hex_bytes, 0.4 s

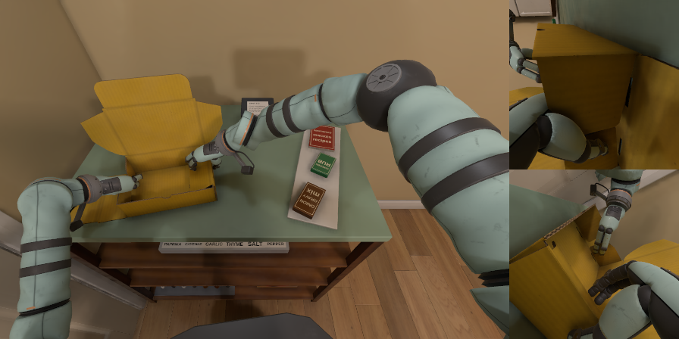R -136 482 418, -21 94 28, -97 -17 -14, 43, tips 12 11 104, 17 67 105, 3 66 105. L -340 507 383, -19 68 71, -96 0 -27, 0, tips 10 -34 105, 18 -46 106, 3 -45 105. Base. Camera 536, 1 76 65, 100 -1 0

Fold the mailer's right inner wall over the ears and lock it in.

82F79C8BE8A068377A9FD7FD8577F47FD7B17FF8007CE7FF800800800800800800FFF800800800800800800800800800800800800
